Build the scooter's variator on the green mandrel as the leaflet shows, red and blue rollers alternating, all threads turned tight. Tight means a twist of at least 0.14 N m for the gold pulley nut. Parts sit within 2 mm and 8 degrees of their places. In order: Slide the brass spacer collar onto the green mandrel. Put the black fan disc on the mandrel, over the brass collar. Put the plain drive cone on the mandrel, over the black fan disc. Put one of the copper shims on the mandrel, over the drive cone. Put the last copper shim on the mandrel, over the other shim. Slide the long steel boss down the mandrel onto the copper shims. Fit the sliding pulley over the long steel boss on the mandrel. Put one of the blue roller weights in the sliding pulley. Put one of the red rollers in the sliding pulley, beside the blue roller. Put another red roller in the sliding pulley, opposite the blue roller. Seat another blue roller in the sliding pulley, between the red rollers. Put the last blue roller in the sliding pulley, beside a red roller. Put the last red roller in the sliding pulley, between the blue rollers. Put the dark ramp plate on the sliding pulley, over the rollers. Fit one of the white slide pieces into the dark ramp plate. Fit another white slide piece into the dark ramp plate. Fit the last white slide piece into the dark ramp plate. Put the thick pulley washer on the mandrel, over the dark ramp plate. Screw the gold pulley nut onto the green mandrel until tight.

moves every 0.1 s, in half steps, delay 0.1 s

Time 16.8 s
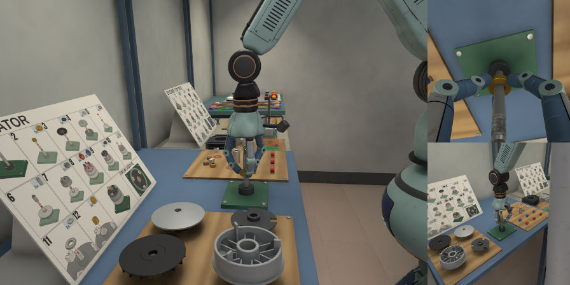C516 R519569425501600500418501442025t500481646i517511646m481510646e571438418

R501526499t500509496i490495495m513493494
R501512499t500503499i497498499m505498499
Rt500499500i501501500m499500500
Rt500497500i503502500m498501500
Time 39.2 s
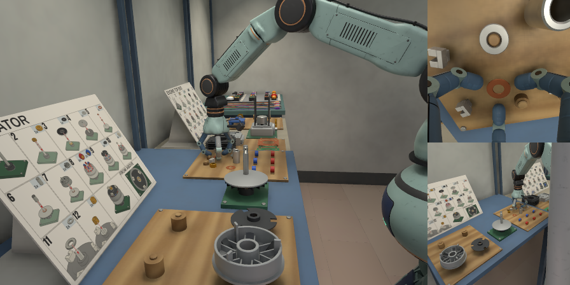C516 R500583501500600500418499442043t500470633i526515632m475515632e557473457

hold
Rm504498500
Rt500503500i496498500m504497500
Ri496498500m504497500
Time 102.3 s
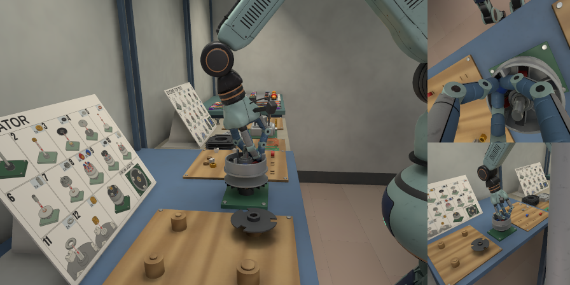C516 R526557428537593509413538469006t500492644i510504646m488505646e567441417

hold
Rt500502499i492499496m508498496
Rt500500501i499500500m501500500
Rt500498500i502501500m498501500
Rt500496500i503502500m497502500
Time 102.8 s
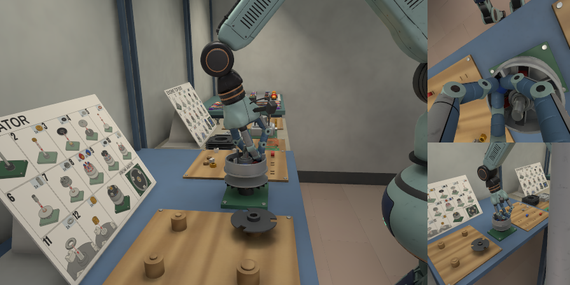C516 R526557428537593509413538469008t500491645i511504646m487506646e567441417

hold
hold
Rt500498501i501501500
R500500500t500498501
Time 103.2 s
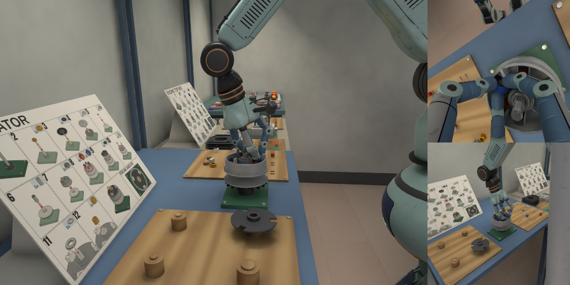C516 R526557428537593509413538469013t500489644i514506646m484507646e567441417

R500496500t500497501
R500488500m501500500
R500470500t500498501i501501500
R499448501t500497501i502502500m500501500
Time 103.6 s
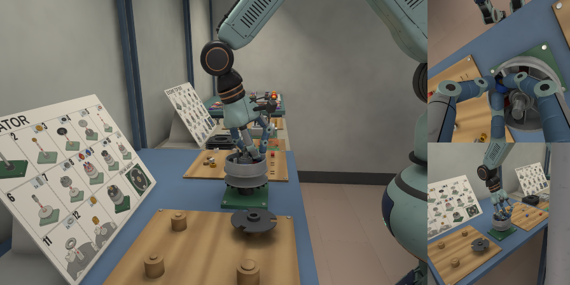C516 R526554428537593509413538469016t500486645i514507646m485507646e568440416

R502444523498500504500t500495502i503503501m498502501
R506458557497500511500t500495501i503503501
R508486582497500514500
R509514592496502517500m499501500
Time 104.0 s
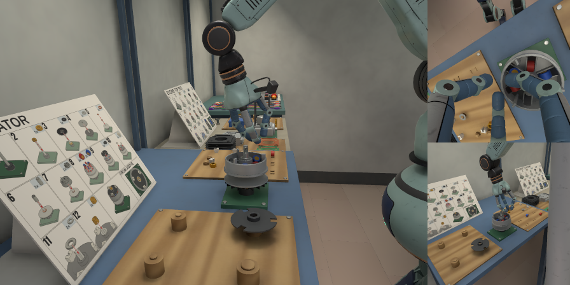C516 R526545436531595507411532468023t500481646i517509646m483509647e576435420

R510534591495502518500
R511546585495500518500
R511556583498500518500
R509560581498500518500
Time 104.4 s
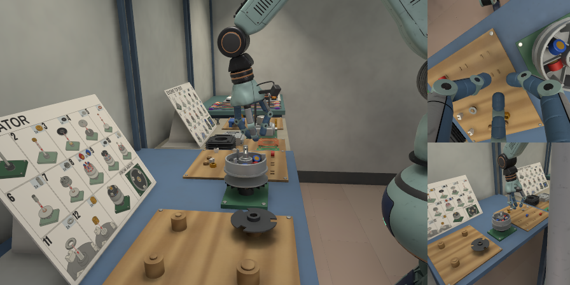C516 R528554456518598503407518468024t500480646i517510647m482510647e577437428

R508560577496500520500
R510560575496500520500
R510552567498500515500
R506540551498500513500
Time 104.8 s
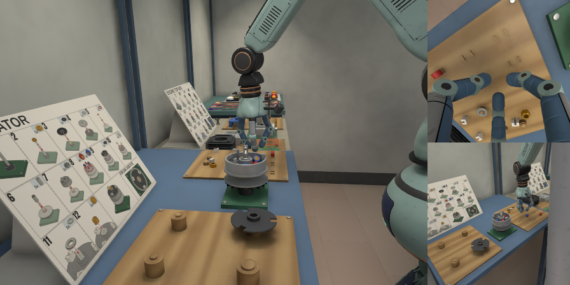C516 R530568474504600500405503468024t500480646i517510647m482510647e575442439

R502526531
R501510513
R501502501501500501500
hold
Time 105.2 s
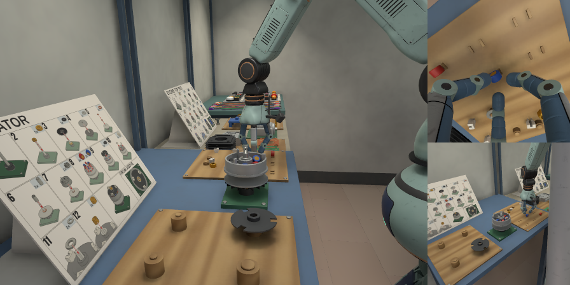C516 R531571478500600499405500468024t500480646i517510647m482510647e575444442

hold
R497478494
R496458487500498500500t500494500i505503500m495504500
R495454477500494500500t500482500i516509500m484509500
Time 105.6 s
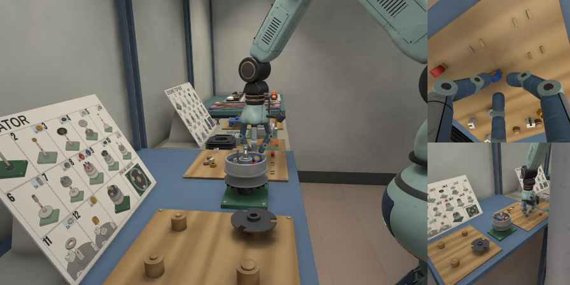C516 R530568478500600500405500468025t500480646i518510647m482510647e577441440

R493458469500490500500t500471500i525515500m475515500
R492460464499488499500t500465500i531518500m469518500
R490462463499488499500t500467500i532519499m468519499
R490464460500488500500i523513499m477513499
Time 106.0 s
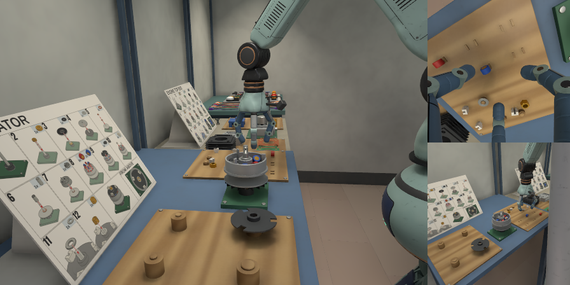C516 R529559471500600500408500461091t500445647i545526648m454526648e581437434

R490464460500488500500t500487500
R490464460500488500500
R489466458500488500500t500497500
R489470456499488499500
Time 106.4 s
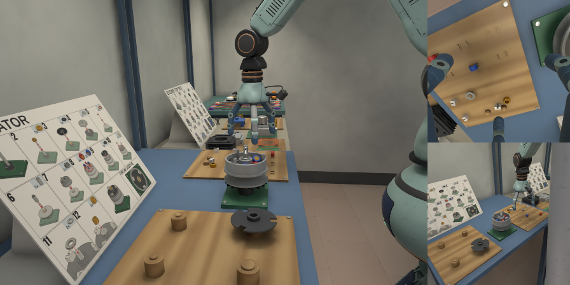C516 R527551462500600500412500453129t500427647i563536647m437536647e584433428

R488474454497488500500
R488476451499486501500
R488482451500486500500
R488494451500488500500
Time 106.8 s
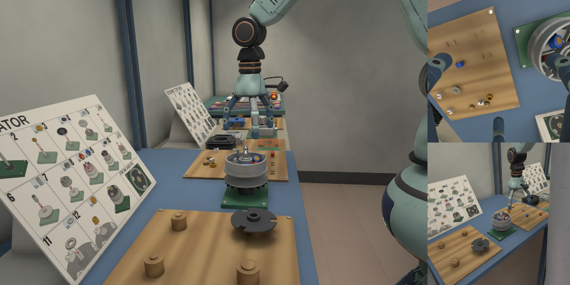C516 R524545451500600500417500444130t500427647i563536646m437536647e587430423

R488508454500490500500
R493526469500490500500
R496544484497492500500
R499548493497494500500
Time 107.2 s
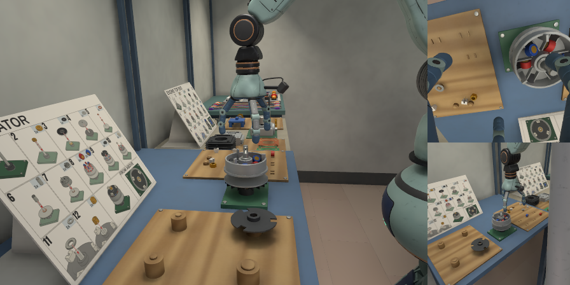C516 R522549443500600500422500438130t500427647i563536646m437536647e584432422

R499540499500496500500
R500524500
hold
hold
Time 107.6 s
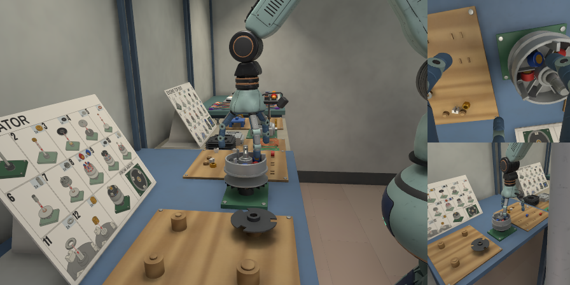C516 R522556443500600500423500436130t500427647i563536646m437536647e581433423

hold
R500506500
R499510499
R497510500
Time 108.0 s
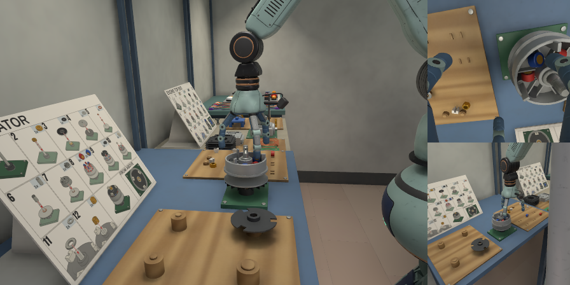C516 R522557443500600500423500436130t500427647i563536646m437536647e580434423

R497508500
R500506500
R500504500
R500504500
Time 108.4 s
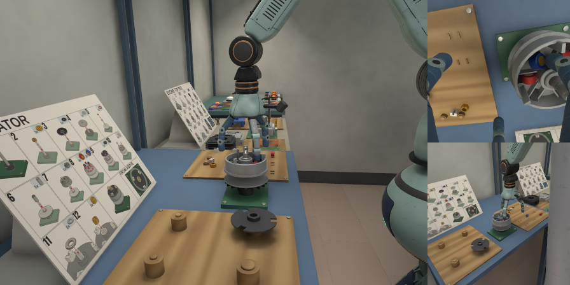C516 R521558443500600500423500436130t500427647i563536646m437536647e579434423

R500506500
hold
R500504500
R501502501
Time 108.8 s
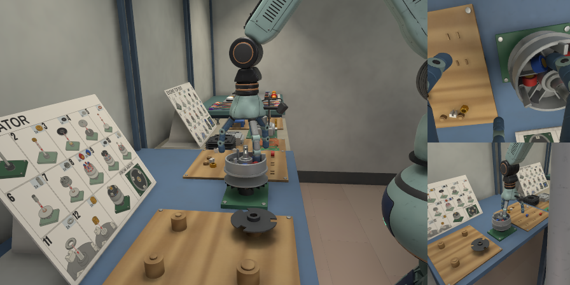C516 R521559443500600500423500436131t500427647i564537646m437536647e578435424

R504502502
hold
R503502500i499499501
R504502502i499498501
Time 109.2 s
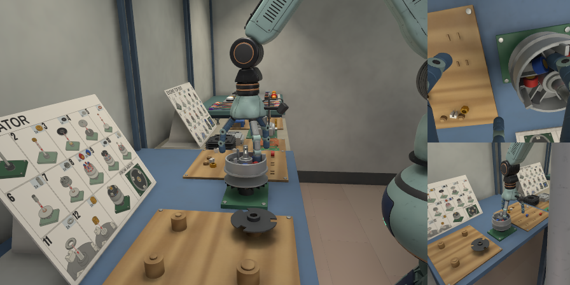C516 R522559443500600499423500436131t500427647i564538646m437536647e579435424

hold
R501502499
Ri498498501
R500500497
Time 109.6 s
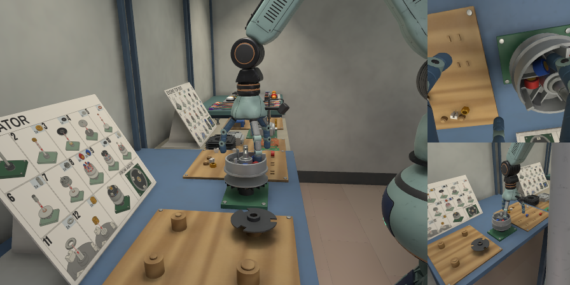C516 R522560443500600499423500436131t500427647i564537647m437536647e579435424

R500500497
R499498499
R499496499
R499492499
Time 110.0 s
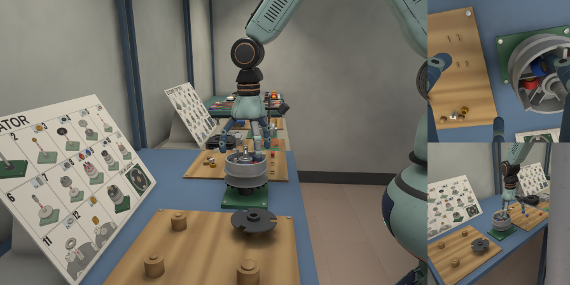C516 R522559442500600500423500436130t500427647i563536647m437536647e579434423

R499488499i500500499
R499484499i501501499
R500482500
R500488500
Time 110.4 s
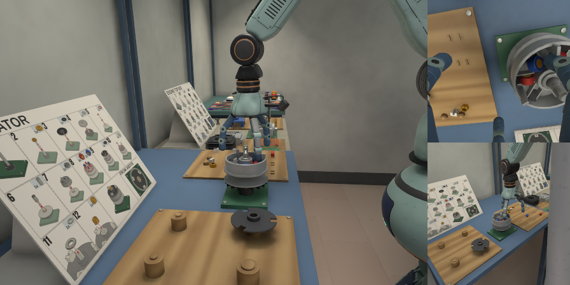C516 R522556442500600500423500436130t500427647i562536647m437536647e581433423

hold
hold
R499506501
R497512503
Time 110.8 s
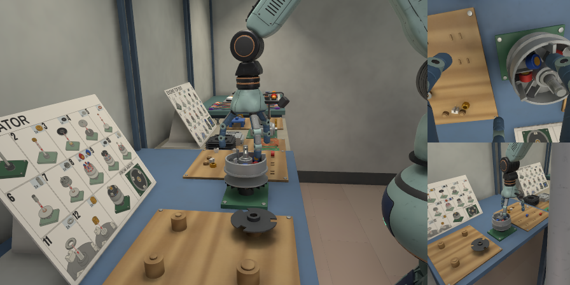C516 R522556442500600500423500436130t500427647i563536646m437536647e581433423

R496514504
R497512503
R499508501
R500506500
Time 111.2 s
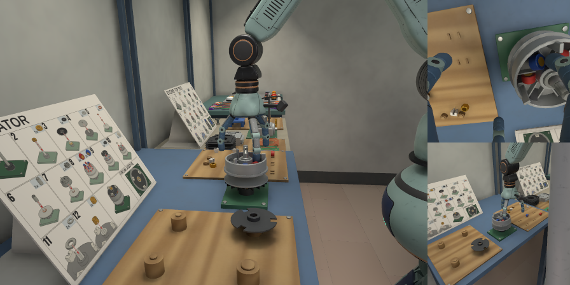C516 R521558443500600500423500436130t500427647i563536646m437536647e579434423

R500506500
R500506500
hold
hold
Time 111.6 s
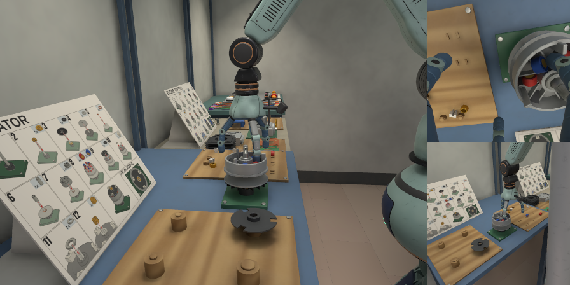C516 R521559443500600500423500436131t500427647i564537646m437536647e578435424

hold
R501502501i499500501
R503502503
R504500504i499499501
R504500504
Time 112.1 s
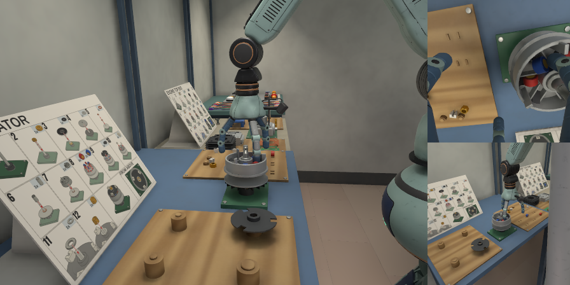C516 R522559443500600499423500436131t500427647i564538646m437536647e579435424

R503500503
R503500503i498498501
hold
Ri497497501
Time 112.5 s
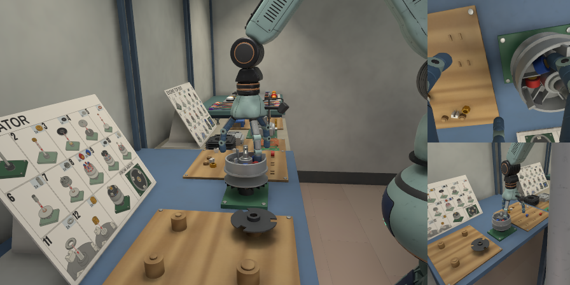C516 R522559444500600500423500436131t500427647i564538647m437536647e579435424

hold
hold
Ri498498500
hold
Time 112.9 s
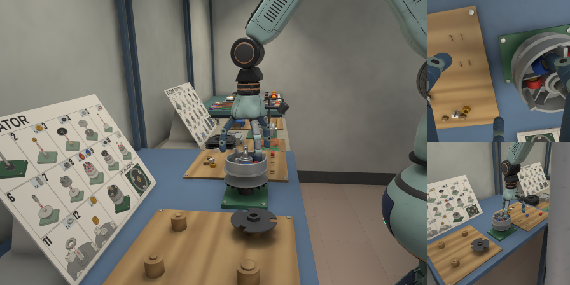C516 R522559444500600500423500436130t500427647i563536647m437536647e579435424

R497500500
Ri499499500
R494500500i499500500
hold
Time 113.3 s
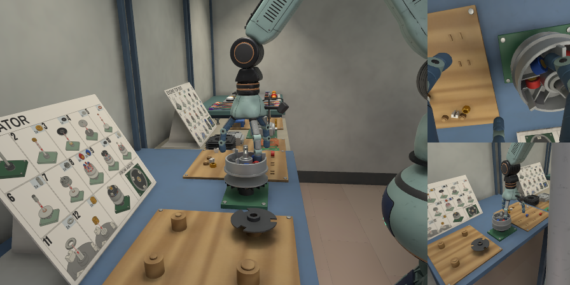C516 R522559444500600500423500436130t500427647i563535647m437536647e579435424

R499502499
Ri498501501
R501500499
R503498497
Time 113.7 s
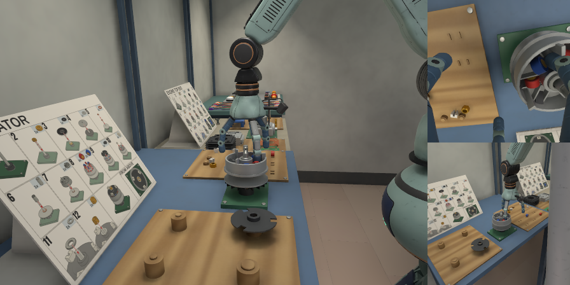C516 R522559443500600500423500436130t500427647i563536647m437536647e579435424

Ri499501500
R503496497
R501490499
R500484500i501501500
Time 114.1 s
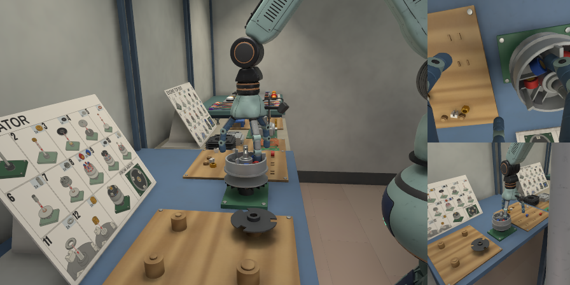C516 R522559443500600500423500436129t500427647i562536647m437536647e580434423

R500482500i501500500
R500488500
hold
R500498500
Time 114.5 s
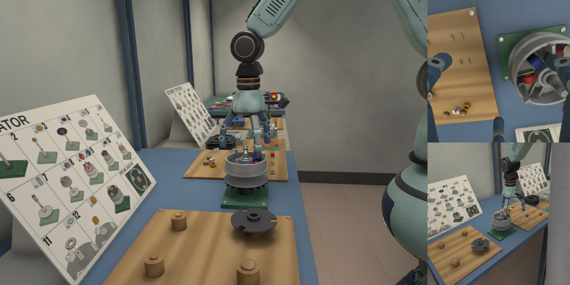C516 R522556443500600500423500436130t500427647i563537647m437536647e581433423

hold
hold
R500474500
R500450503t500506500i496497500m505497500
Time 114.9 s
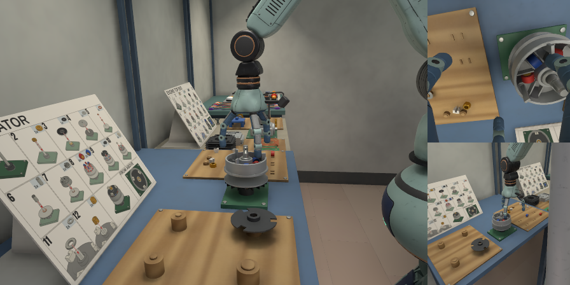C516 R522555443500600500423500436130t500427647i563537647m437536647e583432422

R502446511500502500500t500512500i491494500m510494500
R506460524500506500500t500511500i491494500m510494500
R507486534500510500500t500508500i491495500m510494500
R508508541500512500500t500504500i490495500m510494500
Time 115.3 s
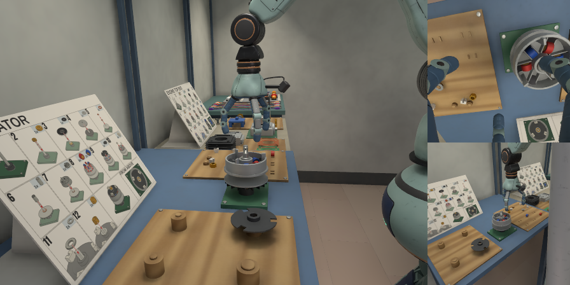C516 R523545446500600500421500438108t500438647i554531647m446531647e587430422

R510522543500512500500t500504500i490495500m510494500
R510526543500510500500t500506500i490494500m510494500
R510530540500510500500t500508500i490494500m511494500
R510532537500512500500t500508500i490494500m511494500
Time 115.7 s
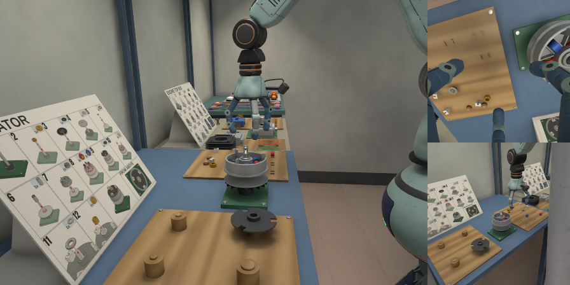C516 R525550456500600499416499445086t500444647i543525647m458524647e584432427

R508534536500512500500t500508500i490494500m511494500
R508534536501512499500t500510500i489494500m511494500
R507534534503512500500t500512500i489494500m511494500
R508534536501512501500t500512500i489494500m511494500
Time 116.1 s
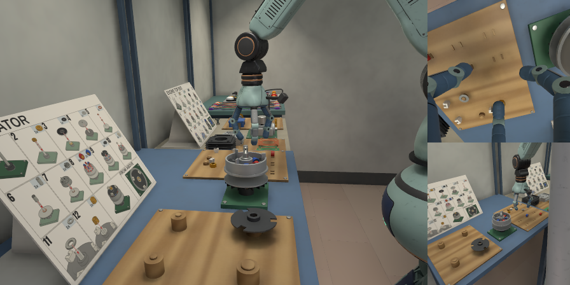C516 R527558465500600500411500454055t500458647i529517647m473516647e581436432

R508534536500512500500t500513500i489493500m509495500
R508534536500512500500t500513500i495497500m505497500
R507534534501512501500t500513500i495497500m503498500
R509534533500510500500t500503499i495497498m505497499
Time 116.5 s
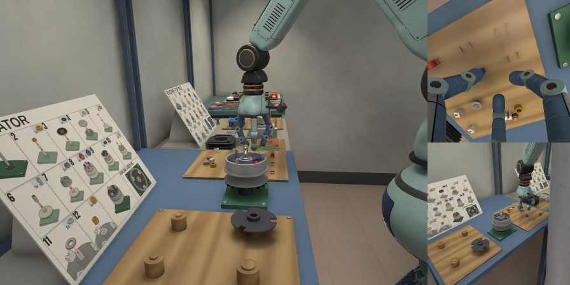C516 R529565472500600499408499461033t500472647i520512647m481511647e577440438

R507532531500510500500t500505497i490494496m509495496
R507528529500510500500t500503499i497498499m502499499
R505516517t500508499i495497498m505497498
Rt500509497i492496496m508496496
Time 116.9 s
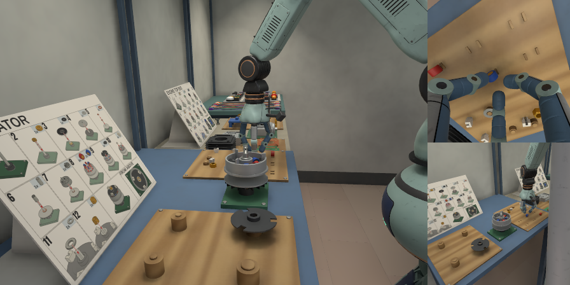C516 R531571478500600499405499468018t500480645i513508645m487508645e575444442

Rt500500501i504503502m496502502
Ri507504503m493504503
R499504499
R499516499
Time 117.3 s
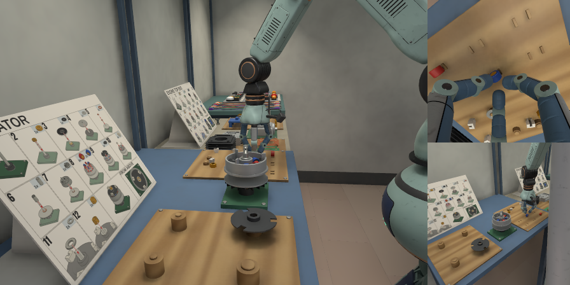C516 R531572478500600499405499468022t500480646i516510646m484510646e575444442

R500528497
R501526499
R500520500t500505500i496498500m504498500
R500512500
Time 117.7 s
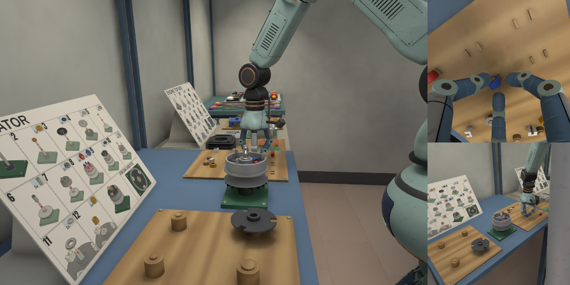C516 R531576478500600499405499468024t500480646i517510647m483510647e572447444

Rt500505500i496497500m504497500
Rt500505500i496497500m504497500
Rt500505500i496497500m504497500
Rt500499500i495498500m501500500
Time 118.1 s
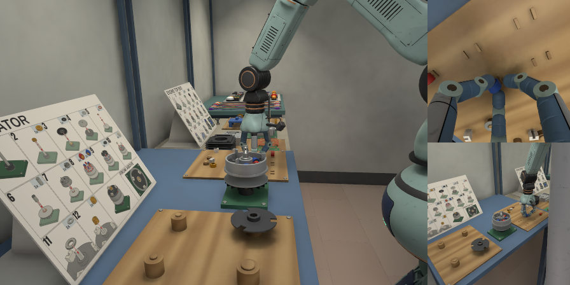C516 R531577478500600499405499468012t500486647i512506647m487508647e572447444

Rt500503498i497498498m505497497
Rt500507496i493496495m510494494
Rt500512494i489494492m513491491
hold
